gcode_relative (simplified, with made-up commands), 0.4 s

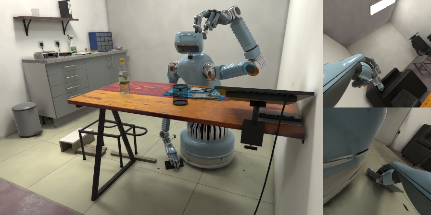R 299 -96 34, -13 1 -99, 39 92 -4, 41, tips 22 109 110, 25 155 128, 7 178 129, -14 184 111, -33 168 90. L 599 400 1063, 50 4 -87, -86 -7 -50, 40, tips 16 -61 127, 26 -117 127, 7 -118 127, -9 -63 72, -20 -61 62. Camera 1383 1036 1067, -61 -72 -33, -76 65 -3

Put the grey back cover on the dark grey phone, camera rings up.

T1 G91 G1 X2.2 Y5.9 Z2.1 A0.9 B1.3 C-0.8 S37.1
T1 M100 (index) -0.1 -3.3 0.1
T1 M100 (middle) -0.1 -4.1 1.3
T1 M100 (little) -1.4 -1.1 0.8
T2 G91 G1 X0.0 Y0.0 Z0.0 A0.0 B0.0 C0.0 S39.8
